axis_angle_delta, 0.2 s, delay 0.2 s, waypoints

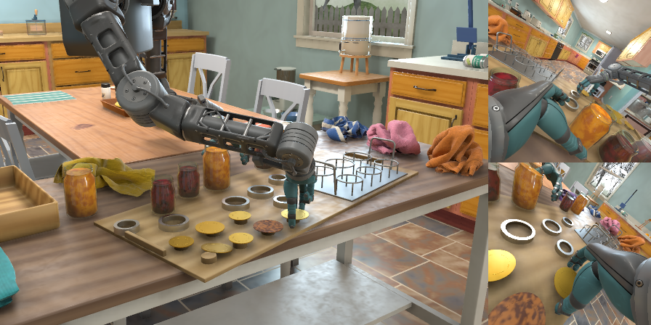R 557 -381 25, 0 2 -100, 10 100 2, 75, tips 15 1 125, 24 92 126, 6 92 125, -10 40 66. L 342 -126 85, -9 -89 -44, -99 11 -1, 95, tips 15 8 124, 21 -102 125, 4 -102 125, -13 -103 122. Base. Camera 607 -1502 496, -14 94 -30, 99 15 1

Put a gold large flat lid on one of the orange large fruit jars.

right position: 0.0 0.0 0.2; rotation: -0.77 -0.54 -0.34 0.1; gripper: 6.6; thumb: 0.0 0.7 0.0; index: 0.0 -0.4 0.0; middle: 0.0 -0.5 0.0; ring: 0.0 0.0 -0.1
left position: 0.0 0.0 0.0; gripper: 9.5; thumb: 0.0 0.0 0.0; index: 0.0 0.0 0.0
base: 0.0 0.0 0.0
